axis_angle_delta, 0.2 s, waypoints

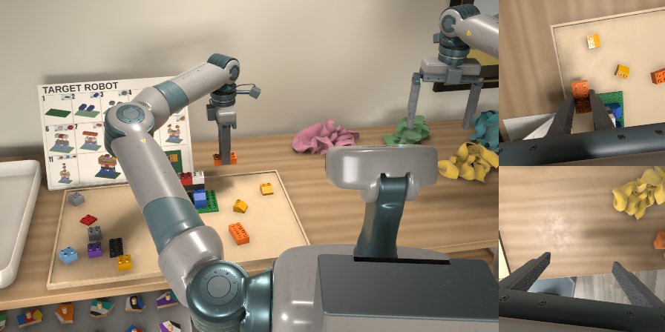R 653 -260 259, 0 0 -100, 0 -100 0, 128. L 708 288 112, 1 0 -100, -97 -24 -1, 30. Base. Camera -571 167 859, 85 3 -52, 4 -100 1

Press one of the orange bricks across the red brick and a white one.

right position: 0.0 0.0 0.0; rotation: -0.37 -0.92 -0.12 0.1
left position: -4.3 4.4 3.1; rotation: 0.20 0.90 -0.39 1.0; gripper: 0.0
base: 0.0 0.0 0.0
